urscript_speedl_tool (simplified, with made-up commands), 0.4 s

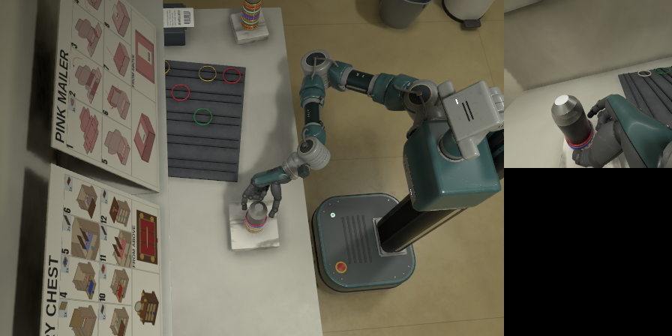R 124 1393 425, -19 65 -74, -97 1 26, 41, tips 15 7 124, 15 84 125, 6 43 69, -10 41 61, -21 40 55. Base. Camera 1514, 7 93 37, 100 -8 0

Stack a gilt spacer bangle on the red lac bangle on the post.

speedl(in_tool([-0.097, 0.054, -0.137, 0.00, 0.00, 0.00]), a=5)
rq_move(118)
set_thumb([0.000, -0.008, 0.000])
set_index([0.000, 0.013, 0.000])
set_middle([0.000, 0.000, 0.012])
set_ring([0.000, -0.003, 0.009])
set_little([-0.001, -0.003, 0.006])
set_base([0.000, 0.000, 0.000])
